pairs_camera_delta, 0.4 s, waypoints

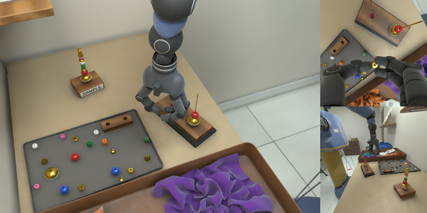R 5 22 879, -3 67 74, 92 30 -24, 3, tips 0 -14 158, 15 10 159, -15 12 161. Base. Camera 820, 1 -66 -75

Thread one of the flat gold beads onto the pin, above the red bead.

position x=+107 y=-70 z=+4 rotation rx=+0.2 ry=+0.6 rz=-0.5 grip=-3 thumb thumb_x=+0 thumb_y=+2 thumb_z=-1 index index_x=+0 index_y=+0 index_z=+0 middle middle_x=+0 middle_y=-3 middle_z=-1 | base forward=+0 left=+0 turn_left=+0.0
